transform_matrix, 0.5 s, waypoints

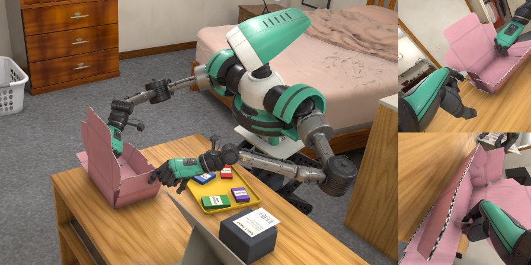R 703 -90 843, 62 -10 -78, 16 99 1, 0, tips 8 40 122, 17 50 123, 6 45 59, -10 43 55, -22 41 51. L 616 187 905, 35 -28 -89, -82 37 -44, 55, tips 15 1 124, 14 -94 126, 6 -43 74, -10 -40 66, -22 -39 60. Base. Camera 1216 1120 1717, -53 -69 -49, -82 57 7
right matrix: -0.764 0.164 0.625 0.703 0.134 0.986 -0.095 -0.090 -0.632 0.011 -0.775 0.843; gripper: 0.000; thumb: 0.008 0.040 0.122; index: 0.017 0.050 0.123; middle: 0.006 0.045 0.059; ring: -0.010 0.043 0.055; little: -0.022 0.041 0.051
left matrix: -0.457 -0.816 0.354 0.616 -0.885 0.375 -0.277 0.187 0.093 -0.440 -0.893 0.905; gripper: 0.055; thumb: 0.015 0.001 0.124; index: 0.014 -0.094 0.126; middle: 0.006 -0.043 0.074; ring: -0.010 -0.040 0.066; little: -0.022 -0.039 0.060
base: 0.000 0.000 0.000

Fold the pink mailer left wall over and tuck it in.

right matrix: -0.781 0.159 0.603 0.704 0.124 0.987 -0.099 -0.091 -0.612 -0.003 -0.791 0.819; thumb: 0.018 0.067 0.110; index: 0.022 0.027 0.110; middle: 0.007 0.045 0.062; ring: -0.010 0.044 0.055; little: -0.021 0.041 0.051
left matrix: -0.180 -0.804 0.566 0.599 -0.983 0.133 -0.124 0.134 0.024 -0.579 -0.815 0.902; gripper: 0.059; thumb: 0.015 0.003 0.124; index: 0.015 -0.098 0.126; little: -0.021 -0.038 0.059
